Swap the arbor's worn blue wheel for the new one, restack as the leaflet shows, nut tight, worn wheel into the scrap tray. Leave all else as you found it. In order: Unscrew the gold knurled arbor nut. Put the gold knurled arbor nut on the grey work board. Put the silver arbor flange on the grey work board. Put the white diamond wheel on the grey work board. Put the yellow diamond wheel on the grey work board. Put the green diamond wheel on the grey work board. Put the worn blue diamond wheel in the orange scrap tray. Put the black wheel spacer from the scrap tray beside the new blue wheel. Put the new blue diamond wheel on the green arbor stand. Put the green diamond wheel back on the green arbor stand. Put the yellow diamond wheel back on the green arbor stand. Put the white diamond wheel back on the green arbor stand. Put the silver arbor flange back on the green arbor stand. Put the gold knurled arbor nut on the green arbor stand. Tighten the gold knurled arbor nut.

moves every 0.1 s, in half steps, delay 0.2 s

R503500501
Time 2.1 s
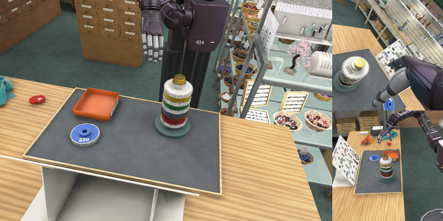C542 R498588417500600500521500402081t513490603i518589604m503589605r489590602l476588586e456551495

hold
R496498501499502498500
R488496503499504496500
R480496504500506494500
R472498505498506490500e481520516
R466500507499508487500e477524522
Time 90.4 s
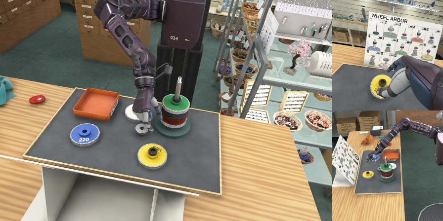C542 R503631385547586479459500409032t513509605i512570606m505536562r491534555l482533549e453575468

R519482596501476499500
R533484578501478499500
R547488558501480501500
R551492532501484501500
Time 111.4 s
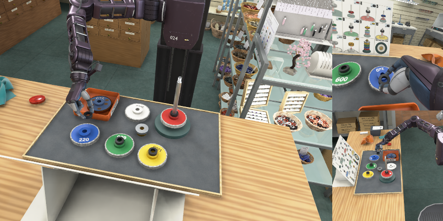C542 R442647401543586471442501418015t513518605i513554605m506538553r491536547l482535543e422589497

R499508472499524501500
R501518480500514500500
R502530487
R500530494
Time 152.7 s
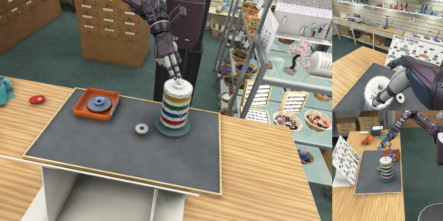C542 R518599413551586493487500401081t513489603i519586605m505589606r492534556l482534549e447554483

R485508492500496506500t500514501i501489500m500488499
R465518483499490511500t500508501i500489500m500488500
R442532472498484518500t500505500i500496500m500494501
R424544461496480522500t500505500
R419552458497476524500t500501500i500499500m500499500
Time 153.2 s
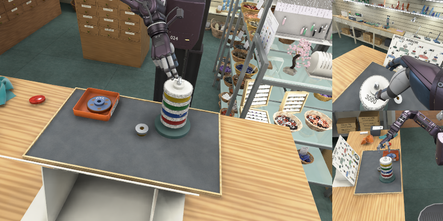C542 R514600411548588495490499401063t513501604i520576605m505578605r492533556l482533550e446556483

R425560462497476527500t500505500i500497500m500497499r500500499
R445576472496474528500t500499500i500499500m500499500r500501500e494540484
R464590481496474528500e501538480
R486602491496476528500e507538478
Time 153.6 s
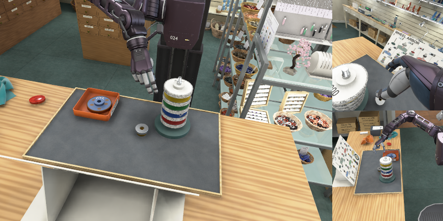C542 R497611403533594499506497400058t513504605i520575605m505575605r492533556l482533550e441566481

R499608499496476528500e511542474
R504610502496476525500e516540472
R507600502496478522500r500499500e518534475
R506576503498484518500
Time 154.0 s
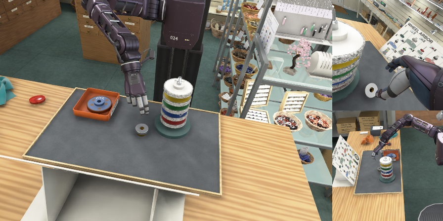C542 R491633400514599501525498403058t513504605i520574606m505575606r492534556l482533550e442575476

R504550502498490513500
R503522503
R503506503
hold
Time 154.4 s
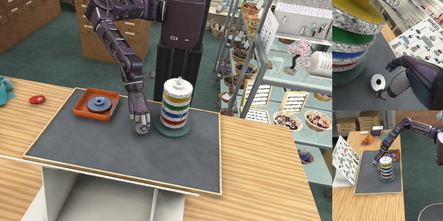C542 R491649400501600500537500407059t513504605i520574606m505575606r492533556l482533550e446581472

hold
hold
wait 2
R503508500
R503518500i500501500
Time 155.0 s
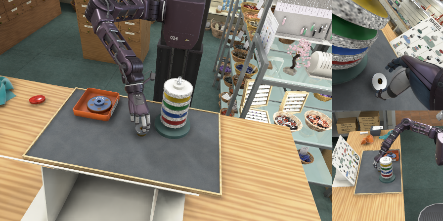C542 R491650400500600500537500407059t513504605i520574606m505575606r492533556l482533550e446581472

R503524503t500505500i500499500m500497499r500500499l500500499
R503522503t500503500i500498500m500497500l500501500
R501520501t500505500m500498500
R501516501t500499500l500500501
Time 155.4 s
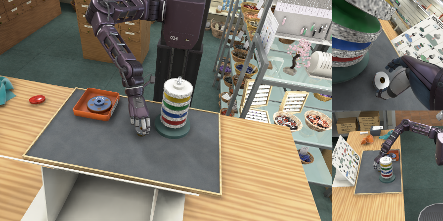C542 R492654400500600500537500407056t513506605i520574606m505574605r492533555l482533550e446583471

R501508501t500499500
hold
Rr500500501
Rt500505500i500496500m500495500
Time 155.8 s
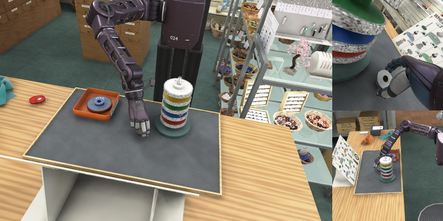C542 R491657400500600500537500407054t513506605i520573606m505573605r492533555l482533551e446585470

hold
Ri500496500m500495500
Rt500504500i500496500m500495500
Rt500504500i500495500m500495500
Rt500499500i500495500m500499500
Ri500498500m500501500
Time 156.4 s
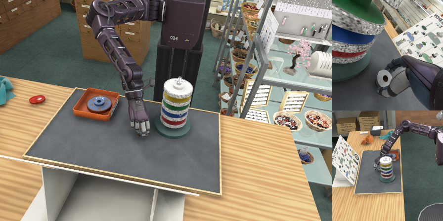C542 R491657400500600500537500407045t513511605i520568606m505567606r492533556l482533551e446585470

Rt500506499m500497499r500501499l500500499
Rt501513498i499497499m500494498r500500498l500500498
Rt501516498i499494499m500492498r500500497l501500498
R504496502i499493499l501500498
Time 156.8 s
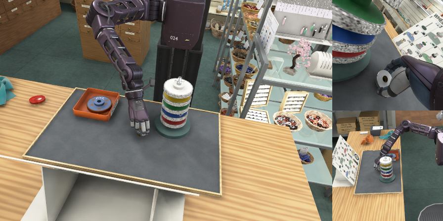C542 R491657400500600500537500407044t513510605i520566606m505566606r492533556l482533551e446585470

R504490502i499492499m500492498r500500498l501500498
R501474501r500500498
R501452501r500500498l500500498e497470508
R503430503e497460511
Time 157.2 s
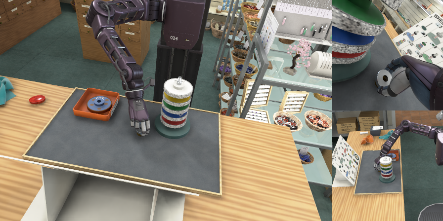C542 R492656400500600500537500407041t513512604i520566605m505565605r492533553l483533548e446585470

R506418503m500493499r500500498l500500498e496456514
R510410505
R514410506r500500498l500501498
R519410509500496500500
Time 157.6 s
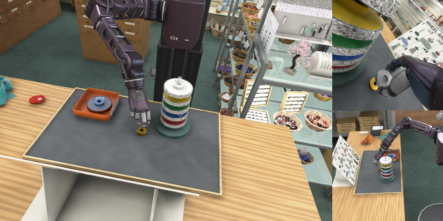C542 R492644400500600500537500407041t513512604i520565605m505565605r492533551l482533546e445577473

R528404513500490500500
R536402516500486500500t500514498i500493499r500501499l500501499e512460508
R544402519501484501500e518458508
R550408522501482501500e521462505
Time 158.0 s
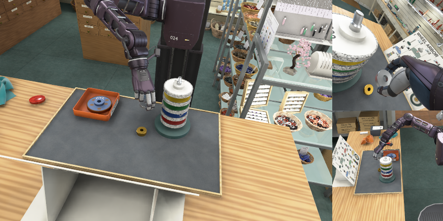C542 R496622402500600500541500409041t513512604i520565605m505565605r492533549l482534544e446567476

R553412523500482500500e521468503
R555424523500484500500t501514498r499501499e524470500
R562442527500486500500e528472499
R565466527500488500500e527480497
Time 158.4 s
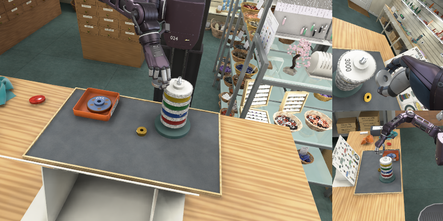C542 R505605406500600500551500414040t512512604i521565605m505565605r492534548l482535543e450561477

R559494527500490500500e522490494
R544514519501492499500e513498494
R526526511
R512524505
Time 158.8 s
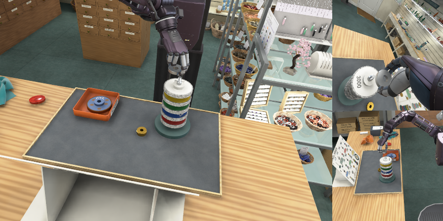C542 R517598411500600500559500419040t512512604i521565605m505565605r491535547l482535543e455557476

R507514505
hold
hold
hold
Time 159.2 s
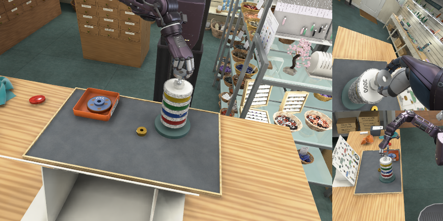C542 R520602412500600501560500420040t512512604i521565605m505565605r491535547l482535543e456558475

Rt502514498r500501499
hold
hold
R503508500
R501518499
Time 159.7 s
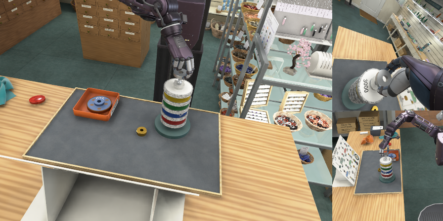C542 R520602412500600501560500420041t513512604i521565605m505565605r491536547l482535543e456558475

R501526499
R501526501
R503524503
R503522503
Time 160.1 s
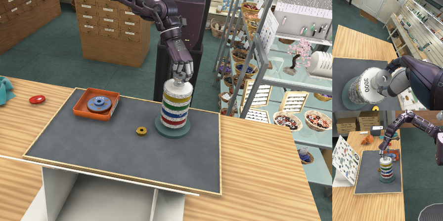C542 R520606412500600501560500420041t513512604i521565605m505565605r491536547l482535543e456559474

R503518503
R503514503
hold
hold
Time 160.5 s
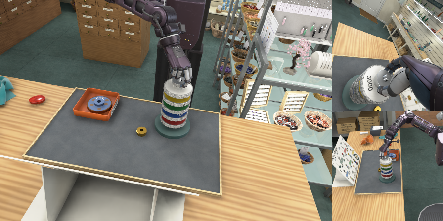C542 R520610412500600501560500420040t513512604i521565605m505565605r491536547l482535543e455561474

R503500500
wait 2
Rt501509499i499495499m500495499
Rt500502500i500499500m500499500
Rt500498500i500502500m500502500
Rt500497500i500504500m500504500
R503500503t500494500i500507500m500507500r500500501l500500501
Rr500500503
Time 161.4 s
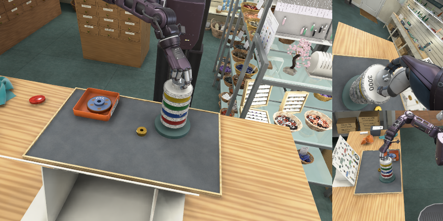C542 R520611412500600500560500420043t513511604i521566605m505566605r491536547l482535543e455561473

Rt500497500r500497504l500498505
Rt499500500i499501500r500499505l500499503
R503494500t499498500i499502500m500503500r500499503
R501478501l501500501
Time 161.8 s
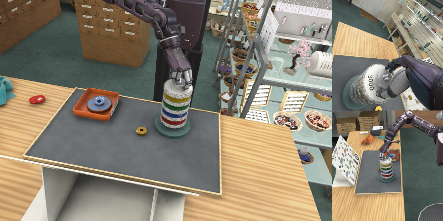C542 R520612412500600501560500420055t513505604i521573605m505572605r491534550l482533546e455561474

R496462498t500501500i500499500m500499500r500500503l501499503
R481456493t500507500i500496500m500496500e494488511
R461468484499498501500t500505500i500495500m500495500e485498511
R435500473499496501500t500502500i500499500m500499500r500500501e471522504
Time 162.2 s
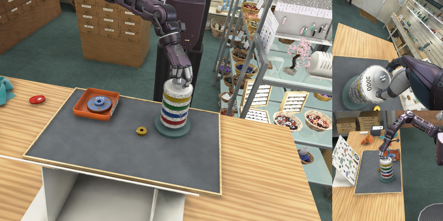C542 R519606412500600500560500420056t512505605i520573605m505573605r491534554l482533549e454560475

R418532466500496500500t500507500i500496500m500496499r500500499l500500499e462542502
R413552463500496500500t500501500i500499500m500499500r500500501l500501500e462550499
R420564465500496500500t500506500i500496500m500496500r500500499e468554497
R435580473500496500500t500498500i500501500m500501500r500500501l500500501e475554496
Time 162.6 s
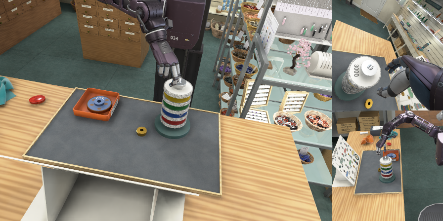C542 R507607406500600500562500421048t513510605i520570605m505570605r491534555l482533550e449564475

R457594482499496501500i500501500e481558493
R479606492499496501500m500501500e486556494
R493610498500496500500t500498500
R501612501
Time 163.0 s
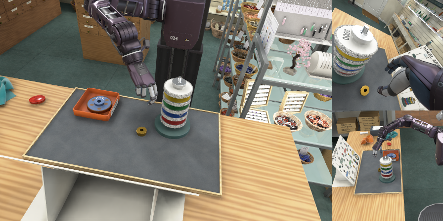C542 R493623400500600500564500424044t513512605i520569605m505569605r492534555l482533550e444576474

R503602503499498501500
R503578503499498501500
R501550501500498500500
R501522501
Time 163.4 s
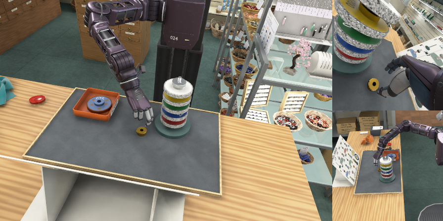C542 R491646400500600500566500425046t512510605i520569605m505569605r492534556l482533550e443588472

R503506503
hold
hold
hold
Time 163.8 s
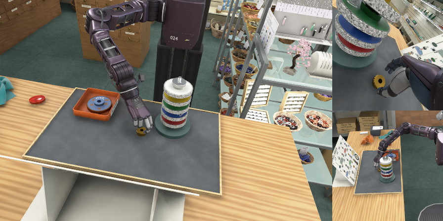C542 R491653400500600500567500426046t512510605i520569605m505569605r492534556l482533550e443592472

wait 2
R503508500
R503520500t500501500
R501526501t500505500i500497500m500498500r500500499l501500499e504510496
R501524501t500502500r501500500l501500500
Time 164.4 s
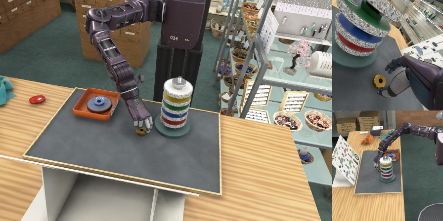C542 R492655400500600500567500426046t512510605i520569605m505569605r492534556l482533550e444593471

R501520501t500505500m500497500r500500499l500500499
R503516503t500499500m500499500r500500501l500500501
Rt500499500
hold
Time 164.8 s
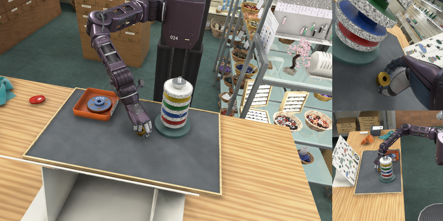C542 R491660400500600500567500426040t513514605i520566605m505566605r492534555l482533550e444595471

hold
Rt500505500i500495500m500495500l500500499
R503500500
Rt500505500i500495500m500495500
Rt500505500i500495500m500495500
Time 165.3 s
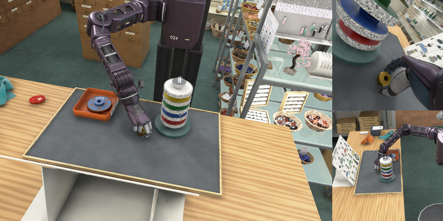C542 R491660400500600500567500426037t512514605i520564605m505564605r492534556l482533550e444595471

Rt500500499i500495500m500495500
Rt500501500i500499500m500499500
Rt501507499i500497499m500498499r500500499
Rt501514497i499496498m500496498r500500497l500500498
Rt501518496i499493498m500494498l501500498
hold
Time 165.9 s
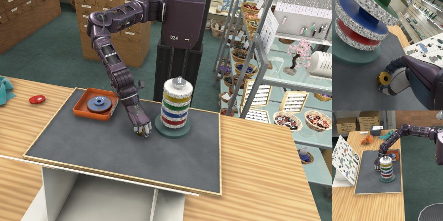C542 R491660400500600500567500426031t513516605i520559605m505559605r492534556l482533550e444596471

Rt501515497i499492499m500493498r500500498l501501498
Rr500500498
Rr500500498l500500498
hold
R501494501r500500498l500500498
R501488501
R503468503
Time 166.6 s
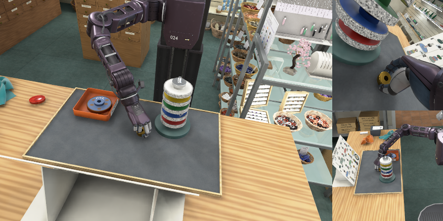C542 R491660400500600500567500426029t513518604i520559605m505560605r492534551l482533546e444596471

R503444503r500501498l500501499
R503422503
R506408503e495450510
R510404505500498500500e500446508
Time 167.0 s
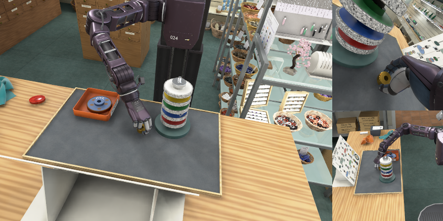C542 R491654400500600500567500426029t513518604i520560606m505560605r492534549l482534544e444592472

R517404507i499492498r499501499l500501499
R522410510500488500500
R523416511500474500500
R528420513500464500500
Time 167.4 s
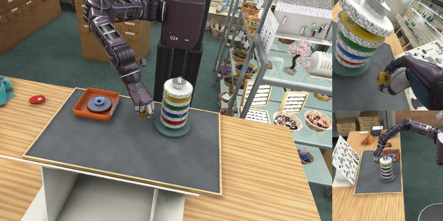C542 R493635400500600500567500426029t513518604i520560606m505560605r492535548l482535544e443582473

R535418515500462500500
R540416518500462500500e532470485
R541414519500460500500e538466485
R541420519500460500500
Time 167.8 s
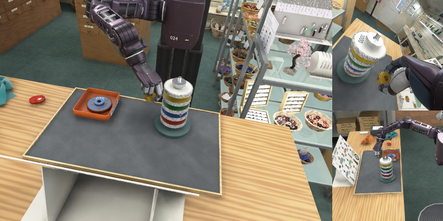C542 R498618403500600500582500443029t513518604i520559605m505559605r491535547l482535543e446578472

R539434516500462500500
R544450519501466501500
R557458524501468501500e544476490
R562472527500472500500e539474492
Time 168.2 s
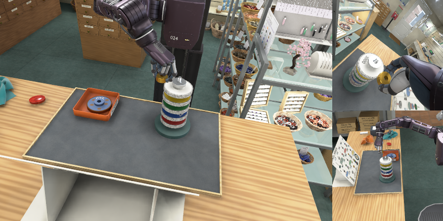C542 R506602406500600500595499468029t513518604i520559605m505559605r491535547l482535543e454572469

R554492524500474500500e532486493
R537512518500482500500e518506490
R523526511e502514493
R514526506e493512498
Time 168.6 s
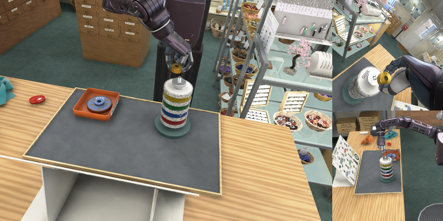C542 R517596411500600500599500489029t513518604i520559605m505560605r491535547l482535543e462568467

hold
R503502503
hold
hold
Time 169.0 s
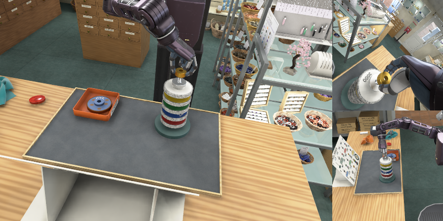C542 R520601412500600500600500493029t513518604i520559605m505559605r491535547l482535543e462570466

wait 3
R503500503
R503504503
R503508503
R503510503
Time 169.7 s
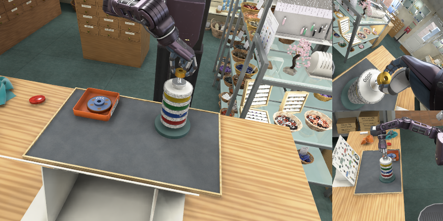C542 R520601412500600500600500493029t513518604i520559605m505559605r491535547l482535543e462570466

R503510503
R503510503
R503510503
R503510503
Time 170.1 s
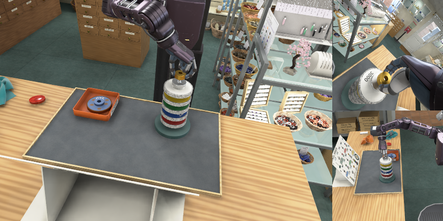C542 R520604412500600500600500493029t513518604i520559605m505560605r491535547l482535543e461571466

R501506501
hold
hold
hold
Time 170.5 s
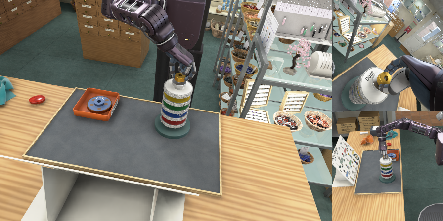C542 R520606412500600500600500493029t512518604i520559605m505560605r491535547l482535543e461573466

hold
R503498503499544501500
R503498503499590501500e458444543
R501498504500612500500
R503498503500614500500e512396552
R504500502500612500500m500491497r500501499
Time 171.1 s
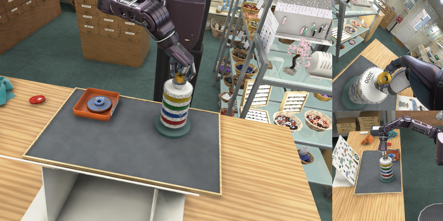C542 R520606412499600500589501454029t512518604i520560605m505560605r491535547l482535543e455563472

R503500503500610500500
R503500503500612500500e587428524
R503500503499614501500e575470500
R501498501499614501500e569502478
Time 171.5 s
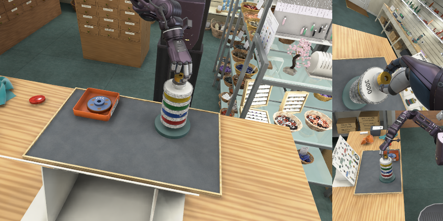C542 R520606412500600501528501404029t511519604i520560605m505560605r491536547l482535543e468544480

R501498501500610503500
R503498503500574503500
R504500502500530503500t502512498i499494499m500494498
Rt501504499i500498499m500497499
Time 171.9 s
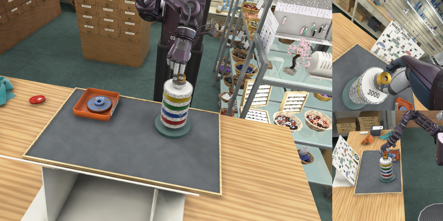C542 R520606412501600501459501409029t512518605i520559605m505560605r491536547l482535543e479544477

R503498503500496500500t501499500i500501500m500501500
R503500503500460500500t500497500i500503500m500503500
R503500503500416500500t500495500i500505500m500505500e407526498
R500500503500392500500t500494500i500506500m500506500r500500501l500500502
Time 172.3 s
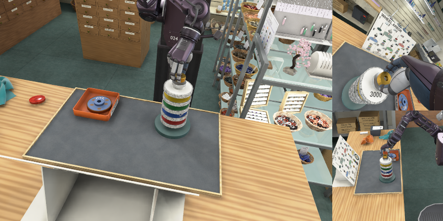C542 R521606412500600500451500413032t512517605i520560605m505561605r491536547l482535543e480544477

R499498501500384500500t501497500r500498505l500498504
R500498500499384499500m500501500r500499504l501497504
R503500500499388499500r500497504l501498504
R503500500499390499500r500499504l500500502e457580477
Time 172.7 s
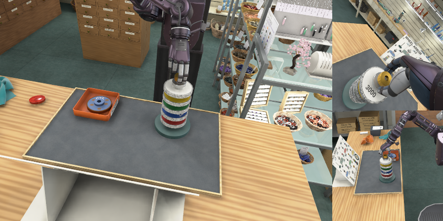C542 R520606413500600501515501401042t512512605i520566605m505567605r491535548l482535544e463551476

R503500500500390500500r500500504l500500502
R500500500500390500500
R503500500501386499500t500503500i500498500m500498500l501500502e548558454
R504500502500416497500t500505500i500495500m500495500r500500501
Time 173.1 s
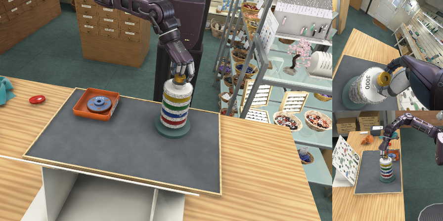C542 R520606413499600500581501441042t513512605i520567605m505566605r491533554l482533548e454567471

R506498503499460499500t500505500m500495500e526504487
Rt500505500i500495500m500495500
Rt500499500i500495500m500495500
Rt500499500i500495500m500497500
